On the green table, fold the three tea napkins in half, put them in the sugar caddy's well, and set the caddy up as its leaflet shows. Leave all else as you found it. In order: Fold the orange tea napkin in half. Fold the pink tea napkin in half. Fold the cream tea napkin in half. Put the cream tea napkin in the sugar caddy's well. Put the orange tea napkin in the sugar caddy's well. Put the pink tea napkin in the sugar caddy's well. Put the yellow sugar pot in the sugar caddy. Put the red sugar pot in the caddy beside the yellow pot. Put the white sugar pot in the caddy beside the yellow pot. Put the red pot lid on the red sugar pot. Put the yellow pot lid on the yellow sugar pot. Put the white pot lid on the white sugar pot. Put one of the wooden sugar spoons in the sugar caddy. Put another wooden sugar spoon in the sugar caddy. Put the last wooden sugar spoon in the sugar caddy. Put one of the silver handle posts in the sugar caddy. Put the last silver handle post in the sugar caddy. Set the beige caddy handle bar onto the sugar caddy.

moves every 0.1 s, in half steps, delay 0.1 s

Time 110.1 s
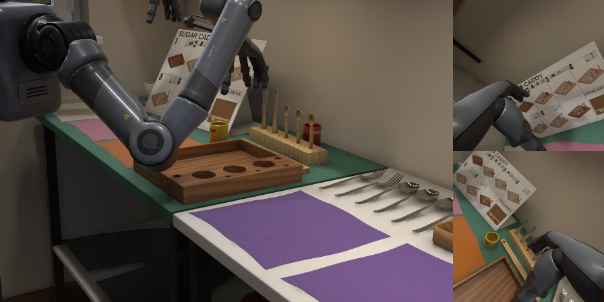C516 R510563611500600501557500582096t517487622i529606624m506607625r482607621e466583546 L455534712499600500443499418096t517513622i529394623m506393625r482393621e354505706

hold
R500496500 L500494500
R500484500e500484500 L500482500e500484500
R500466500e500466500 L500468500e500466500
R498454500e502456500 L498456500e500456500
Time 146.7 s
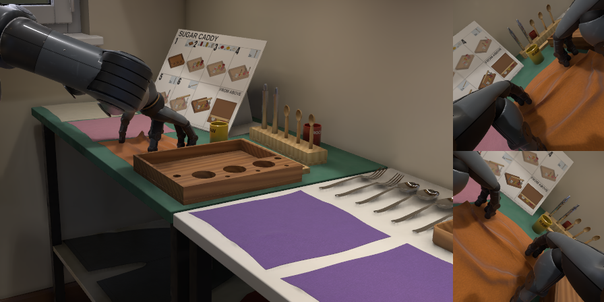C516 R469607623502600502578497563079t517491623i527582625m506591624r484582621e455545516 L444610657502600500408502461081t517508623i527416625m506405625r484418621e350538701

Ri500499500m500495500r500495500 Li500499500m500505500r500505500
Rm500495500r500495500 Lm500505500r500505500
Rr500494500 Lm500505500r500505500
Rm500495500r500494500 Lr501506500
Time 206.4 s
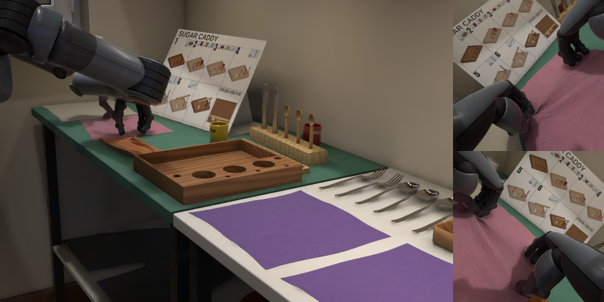C516 R436607680500600501577499564045t516514624i526578625m506572624r486565621e458556581 L414610716501600500407501463000t517449616i524445623m506447622r486442619e305536697

Rm500496500r501494499 L498510502m500508497r500502500
Rt500507500m500496500r501494499 Li498519491
R502502502500500500500t500502500m500496501r501494500 L502502502500500500500t499511507i500502501m500501502r500501502
Rm500496501 Lm500502502r500502502
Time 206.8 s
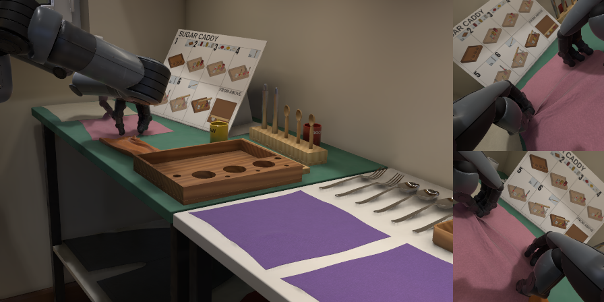C516 R436607679500600501577499564042t516515624i526579625m506567624r486558621e458556581 L413610716501600500407501463000t517449617i524445624m506447623r487444619e305536697

Rm500495500r500495500 L502504502t500509505i500503500m500503501r500503501
Rm500494500r501494500 Lt500505504i499506500m500505500r500506500
Rm500494500r501494500 Lt500504503i499507499r501506500
Rm500494500 Lt500503502i499509498
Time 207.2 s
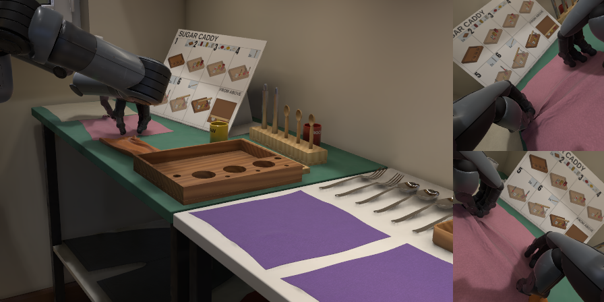C516 R436607680500600501577499564037t516516624i526578625m506563625r487551621e458556581 L414609716501600500407501463000t517452621i524444626m506449625r487448621e304535697

Rm500493499 Lt500498500i499511497m500504498
Rm500493499 Lt502484492i498518493m500509495
Rm500493499 Lt505471484i498526488m500513493
Rm500494500 Lt506468480i498529486m500514492
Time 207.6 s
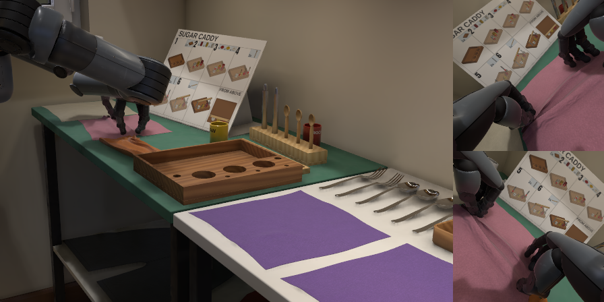C516 R436607680500600501577499564034t516517624i526578625m506556625r487547621e458556581 L414609716501600500407501463000t517452622i524445626m506450626r487452621e305535697

Rm500494500
Rt501506500i500498500m500499499r499509500
Rt502522496i499489498m500495496r499512500
Rt503536490i498481496m500491495r499509500
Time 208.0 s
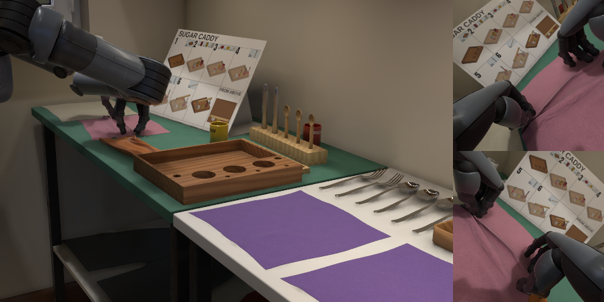C516 R436607680500600501577499564030t517518624i526578625m506552625r487549621e458556581 L414609716501600500407501463000t516451621i524446626m506451625r487452621e305535697

Rt505541484i498478494m500488494r500503500
Rt503528487i499484495m500490496r500498500
Rt502519491i499489497m500488495r500495500
Ri499488496
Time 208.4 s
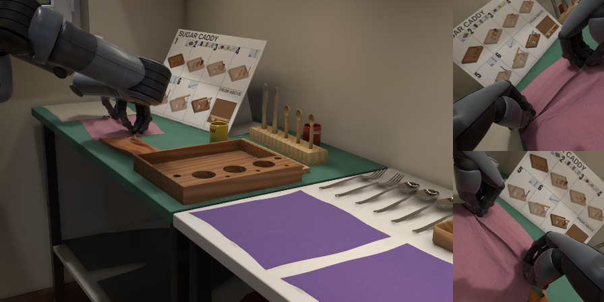C516 R436608680500600501577499564000t520545618i525561621m506547623r487557621e458556581 L414609716501600500407501463000t516451621i524446626m506451625r487452621e305535697

Rt502520490i499486496r500495500
Rt502521489i499485495r500496500
Rt502522488i499484494r500496500
hold
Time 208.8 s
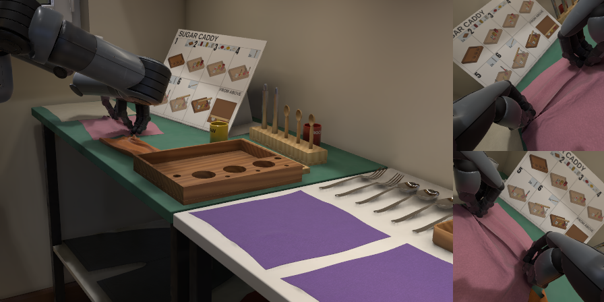C516 R436607680500600501577499564000t520546619i525561623m506546624r487551621e458556581 L414609716501600500407501463000t516451621i524446626m506451625r487452621e305535697

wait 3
L498506500
R500500500 L498504500
R500494500 L498498500
R500488500 L498492500
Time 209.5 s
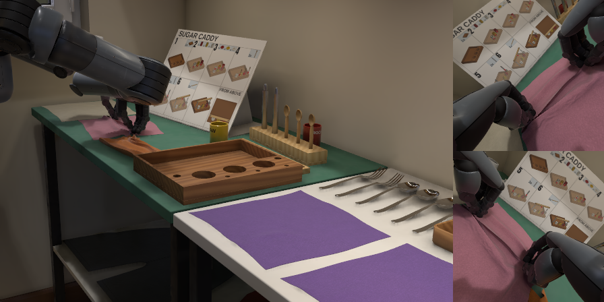C516 R436607680500600501577499564000t520546619i525561623m506546624r487549621e458556581 L414609716501600500407501463000t516451621i524446626m506451625r487452621e305535697

R500480500i499483494 L500482500
R500478500 L500476498
R502480500 L500478498r500501500
R502484500t502522487r500499500 L500486500
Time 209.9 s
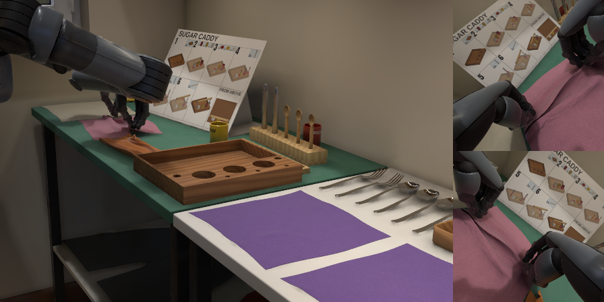C516 R436603680500600501577499564000t520546619i525561623m506545624r487549621e459555581 L414606716501600500407501463000t516451621i524446626m506451625r487452621e304534697

R500490500 L500490502
R500496500 Lt501507502i500503499m500498499r500496500
R500498500
hold
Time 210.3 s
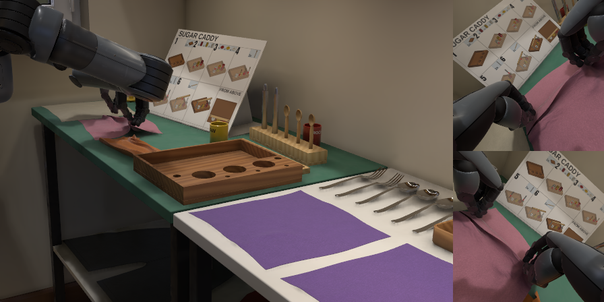C516 R436602680500600501577499564000t520546619i525561623m506545624r487548621e459555581 L414604716501600500407501463000t517453622i524445626m506450625r487451621e304532697

Lt501491496i499512495m500503498
Lt501490495
Lt500494497i499509497m500502499
Lt500501500i500505498m500500499
Lt500503501i500504499m500499501
